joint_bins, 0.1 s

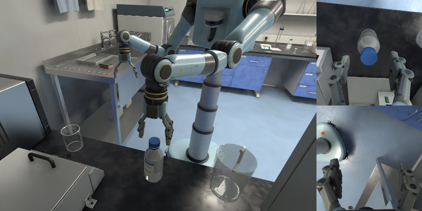R joints 29 0 86 13 -111 -66, 531 -193 177, 7 21 -97, 94 -33 -1, 104. L joints 56 11 40 5 -95 39, 634 365 186, 1 3 -100, -74 67 1, 76. Torso joints 574. Camera 845 735 557, -44 -74 -51, -87 49 4

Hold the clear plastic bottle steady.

128 128 128 128 128 128 255 117 126 150 120 123 113 216 128
